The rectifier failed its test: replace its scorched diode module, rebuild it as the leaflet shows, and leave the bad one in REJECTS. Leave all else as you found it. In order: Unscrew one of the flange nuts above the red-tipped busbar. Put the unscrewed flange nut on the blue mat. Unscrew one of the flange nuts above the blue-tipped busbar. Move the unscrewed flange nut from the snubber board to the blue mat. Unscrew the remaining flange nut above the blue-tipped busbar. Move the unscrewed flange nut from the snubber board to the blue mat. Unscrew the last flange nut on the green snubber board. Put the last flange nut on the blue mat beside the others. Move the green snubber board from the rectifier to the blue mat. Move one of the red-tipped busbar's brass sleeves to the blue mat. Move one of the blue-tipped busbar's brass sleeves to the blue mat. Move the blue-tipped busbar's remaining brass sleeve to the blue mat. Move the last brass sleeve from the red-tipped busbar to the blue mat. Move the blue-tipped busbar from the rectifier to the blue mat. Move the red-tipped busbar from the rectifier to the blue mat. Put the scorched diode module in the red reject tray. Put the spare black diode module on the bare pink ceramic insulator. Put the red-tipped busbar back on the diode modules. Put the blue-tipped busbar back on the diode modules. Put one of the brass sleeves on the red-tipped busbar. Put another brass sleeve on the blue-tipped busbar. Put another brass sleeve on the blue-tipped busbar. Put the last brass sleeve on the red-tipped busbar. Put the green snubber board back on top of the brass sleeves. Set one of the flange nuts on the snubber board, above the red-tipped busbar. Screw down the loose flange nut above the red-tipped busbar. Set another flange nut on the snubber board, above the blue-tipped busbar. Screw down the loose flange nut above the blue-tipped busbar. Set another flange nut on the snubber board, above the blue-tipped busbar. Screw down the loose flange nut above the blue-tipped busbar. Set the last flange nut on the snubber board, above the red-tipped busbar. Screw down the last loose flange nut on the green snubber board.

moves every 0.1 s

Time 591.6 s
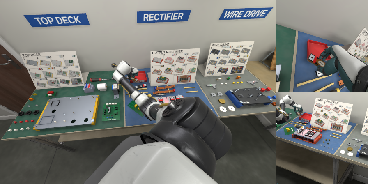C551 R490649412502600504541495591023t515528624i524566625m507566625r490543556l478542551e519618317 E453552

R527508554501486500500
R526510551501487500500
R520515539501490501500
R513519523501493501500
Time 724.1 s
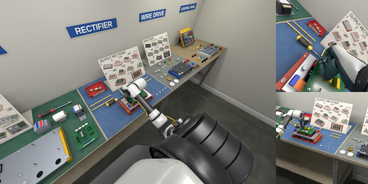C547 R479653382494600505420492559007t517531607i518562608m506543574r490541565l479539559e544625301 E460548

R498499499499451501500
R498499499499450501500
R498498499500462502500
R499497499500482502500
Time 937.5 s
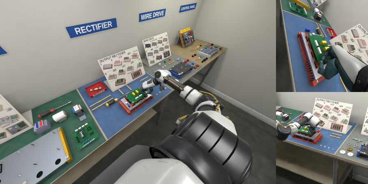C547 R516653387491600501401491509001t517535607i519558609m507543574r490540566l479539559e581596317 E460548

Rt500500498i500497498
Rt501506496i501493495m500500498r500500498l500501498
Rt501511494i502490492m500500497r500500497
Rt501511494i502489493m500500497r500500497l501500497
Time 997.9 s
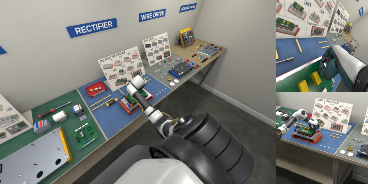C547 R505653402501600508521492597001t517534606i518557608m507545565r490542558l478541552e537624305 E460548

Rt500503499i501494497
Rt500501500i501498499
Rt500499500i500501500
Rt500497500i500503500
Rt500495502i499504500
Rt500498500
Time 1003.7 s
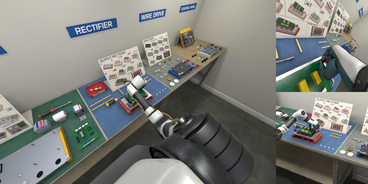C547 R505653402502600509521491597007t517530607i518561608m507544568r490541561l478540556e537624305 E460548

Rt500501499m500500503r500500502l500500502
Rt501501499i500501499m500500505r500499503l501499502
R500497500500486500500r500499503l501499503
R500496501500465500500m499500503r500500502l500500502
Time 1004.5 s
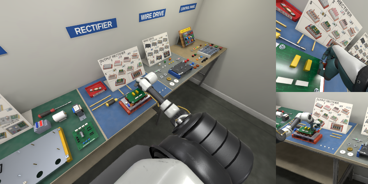C547 R504653403496600507443492582007t517531606i518563608m506544574r490540566l479539560e558617310 E460548

R497497500500458501500
R498497500500459501500
R499498499500459500500
R499498499500459501500
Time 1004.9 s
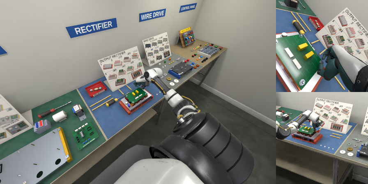C547 R504653403493600504407492536007t517531606i518563608m506544574r490540566l479539560e561608319 E460548

R498498499499461501500
R498498499499465501500
R498499499500466500500
R498499497500473500500
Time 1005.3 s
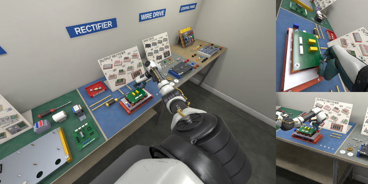C547 R503653403491600499401491487007t517531606i518563608m506544574r490540566l479539560e547601330 E460548

R498497497500485500500
hold
hold
R500498498
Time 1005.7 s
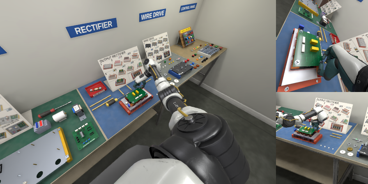C547 R503653402491600498403491479007t517531606i518563608m506544574r490540566l479539560e542598333 E460548

hold
R499498498t500505500i500495500
hold
Ri500495500
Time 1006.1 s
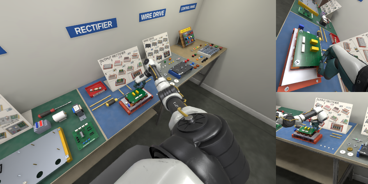C547 R503653403492600498403492479002t517534607i518559608m506544574r490540566l479539560e541598333 E460548

Rt500498500i500495500
Ri500499500
Rt501503498i501497498r500500499l500500499
R500499499500506500500i501496497m500500498r500500497l500500498
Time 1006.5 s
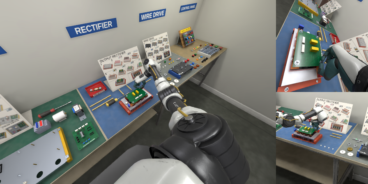C547 R503653403492600498402491480002t518534606i519557607m506544574r490540566l478539559e541598333 E460548

R501499499500518500500t501506497i501495497m500500497l501500497
R502498498500528500500m500500497r500500497
R502498497500533500500i501495498m500500497r500500497l501501498
R501498497500537500500t501506498i501494498m500500497l500501498
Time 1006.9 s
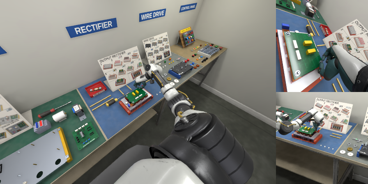C547 R503653403492600501402492520001t517534606i519557607m506544570r490540562l479540556e554605325 E460548

R501499497501539500500t501506497i501493497m500500497r500501498
R501499497501540500500t501507497i501492497l500501498
R501499497501541500500t502508496i502491495m500500498r499501498
R500498497500541501500
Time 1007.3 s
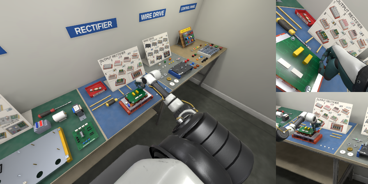C547 R504653403494600506429492570000t517535606i520557608m506544567r490541560l479541554e562612314 E460548

R500499497500543501500t502509495i501490494m500501498r500501498l500500499
R500499497500545500500
R500498497501547499500t502511495i501489494r500501498l500500499
R500498497500551499500
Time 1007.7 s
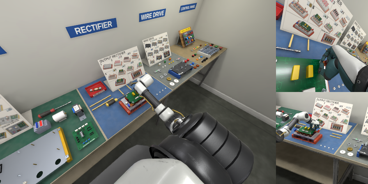C547 R505653403498600509486491599000t517535606i518556608m506545565r490542558l478541553e551621306 E460548

R499498497500548499500t502512494i502488493m500500499l500501499
R499498497501529499500
hold
Rt504511494i496488492m500500498r500501499l500500499
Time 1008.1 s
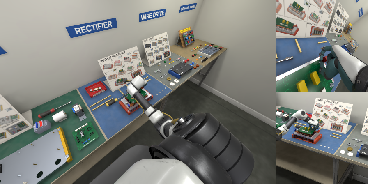C547 R505653402501600509521491597000t515536606i526555608m506545564r490542557l478542552e537624304 E460548

hold
Rt504507496i496492495m500500499
Rt501502499i501497498m500500501r500499500l500500501
Rt500498500i504501500r500499501
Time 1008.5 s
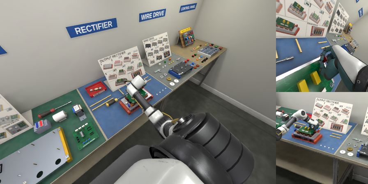C547 R505653402502600509521491597000t515536606i524555608m506545563r490543557l478542552e537624304 E460548

R499498499t500496501i504503500
Rt500495500i504504500
hold
Rt501499500i498504500m500499504r500500502l500500501
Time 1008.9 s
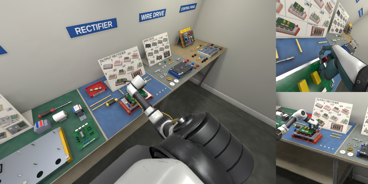C547 R505653402502600509520491597005t515532606i528559608m506545564r490542557l478542552e537624305 E460548

Ri494504500m500500506l501497503
R500498499500494500500t501500500i493503500m500500506r500498506l501498504
R500497500500474500500t501500500i494501500m500500506l501499502
R500496500499456500500t501500500r500500503l501500502
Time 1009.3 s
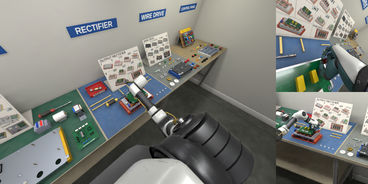C547 R505653403500600509497491600007t517532606i520563608m506544572r490540563l478539556e542624305 E460548

R500495500500451500500m500500503r500500502
R499496500500452501500i499500500r500500502l500500502
R498497499500455501500i499500500m500500501l500500502
R498497499500456501500r500500502
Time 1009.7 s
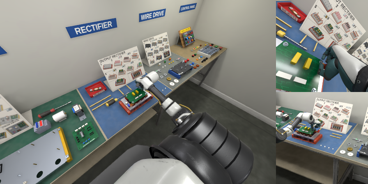C547 R504653403495600506435492576006t517532606i518563608m506544574r490540565l479539558e560616311 E460548

R498498500500458500500l500500502
R499498500500458500500
R498498500500458501500
R498498499500460501500
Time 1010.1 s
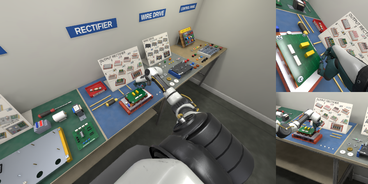C547 R504653403492600503404492526006t517532606i518563608m506544574r490540566l478539560e559607321 E460548

R498498499499464501500
R498499498499467500500
R498499498500470500500
R498498497500482500500
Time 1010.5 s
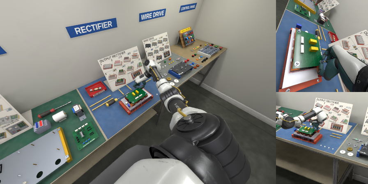C547 R503653403491600499402491482006t517532606i518563608m506544574r490540566l478539560e544600332 E460548

R499497497500493500500
hold
hold
Rt500505500i500495500
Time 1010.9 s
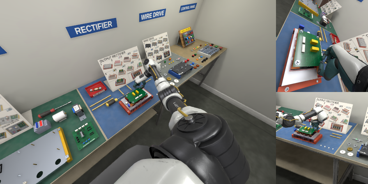C547 R503653402492600498403491479006t517532606i518562608m506544574r490540566l478539560e541598333 E460548

hold
Ri500494500
Rt500498500i500494500
Ri500499499
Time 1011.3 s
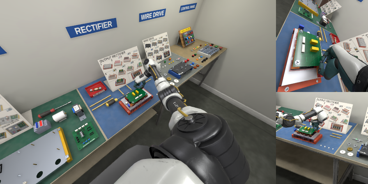C547 R503653402491600498403491479002t517533607i518556609m506544574r490540566l478539560e541598334 E460548

Rt501503498i501496497m500500499r500500498l501500499
R501498499500503500500t501505497m500500497r500500497l501500497
R502498499500515500500t501506497i501496498
R502498499500526500500i501495498m500500497r500500497l500500497
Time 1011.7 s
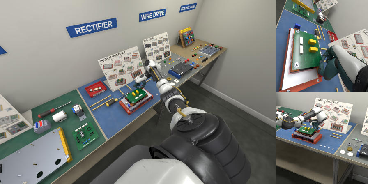C547 R503653403492600499401492493001t518534606i519557608m506544571r490540564l479539557e545600331 E460548

R502498498500532500500t500506498m500500497r500500497
R502498498501535500500i501494497m500500497l500501498
R502498498501538500500t501507497i501493496r500501498
R501499498500540500500
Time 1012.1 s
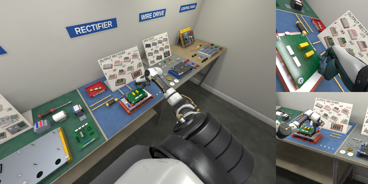C547 R504653403493600504410492543001t517535606i519557608m506544568r490541561l479540555e560607320 E460548

R501499498500541500500t502507496i501492495m500500498r499501498l500500499
R501498498501541500500
R501498498501542500500
R501498497501544500500
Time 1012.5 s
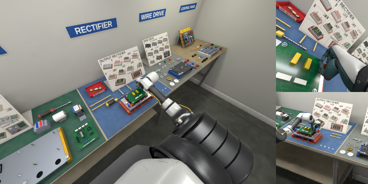C547 R504653403495600507450491586000t517535606i518557608m506544566r490541559l478540554e560616310 E460548

R500498497500546500500
R500498497500549500500
R500498497500551499500
R500498497501536499500
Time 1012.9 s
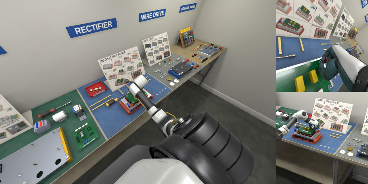C547 R505653402501600508515492598000t517535606i518557608m506544566r490541559l478540554e542624305 E460548

R499498498t501506497i501493497
R500497498500503499500
hold
Rt501507497i501492496
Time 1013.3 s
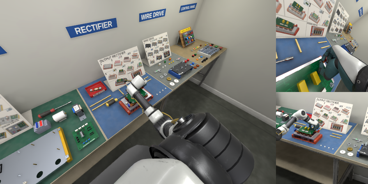C547 R505653402502600509521491597000t517535606i518556608m506544566r490541559l478540554e537624304 E460548

Rt501506497i501494497
Rt500502499i500497499
R499498499t500499500i500501500
Rt500497500i499503500
Rt500495500i499505500
hold
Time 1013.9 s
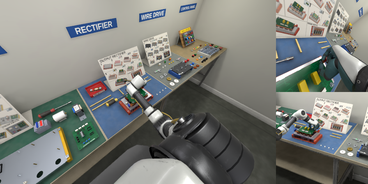C547 R505653402502600509521491597006t517531607i518560609m506544566r490541559l478540554e537624305 E460548

Rt501500500i500503500m500500502r500500502l500500502
Ri500502499m500500505r500498503l501499503
R500498499500498500500i500501499m500500506r500498503
R500497499500480500500m500500505r500499503l501499503
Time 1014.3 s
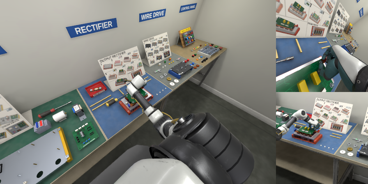C547 R505653402501600508517491598007t518532607i518563608m506544572r490540562l479539557e537624305 E460548

R500496500500460500500m500500502l500500502
R501496500500451500500m500500502r500500502l500500502
R500496500500451501500r500500502
R498497499500454501500
